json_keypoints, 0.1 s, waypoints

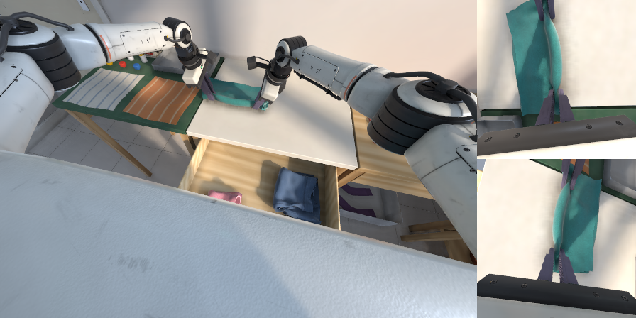R 654 73 822, 26 30 -92, 96 0 27, 13. L 660 269 820, 26 -15 -95, -96 0 -27, 12. Base. Head 14 60. Camera 133 16 1274, 48 12 -87, 25 -97 0
{"right": {"points": [622.8, 37.3, 932.0, 638.0, 73.3, 817.3, 669.3, 73.2, 826.1]}, "left": {"points": [628.4, 286.9, 934.6, 644.8, 268.9, 816.1, 675.4, 268.8, 824.6]}, "base": [0.0, 0.0, 0.000], "head": [0.251, 1.051]}

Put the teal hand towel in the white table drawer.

{"right": {"points": [623.3, 37.1, 930.3, 642.5, 72.5, 816.7, 665.2, 72.4, 822.9]}, "left": {"points": [628.0, 288.2, 932.3, 647.3, 269.9, 814.5, 672.0, 270.0, 821.4]}, "head": [0.249, 1.049]}
